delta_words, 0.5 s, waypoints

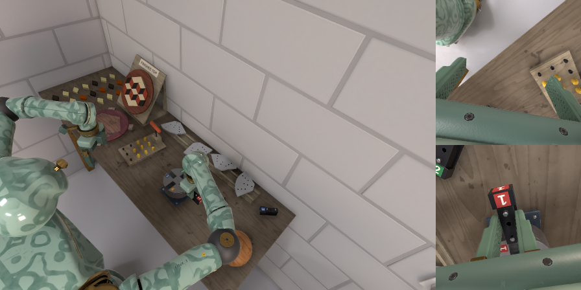R -6 886 508, 0 100 1, -66 0 -75, 20. L -397 800 620, -1 100 0, 11 0 99, 110. Base. Camera 992, 8 75 66, 99 -10 0

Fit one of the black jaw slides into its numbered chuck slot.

R left 2 away 4 tipaway 0 close 20 L right 0 tipaway 0
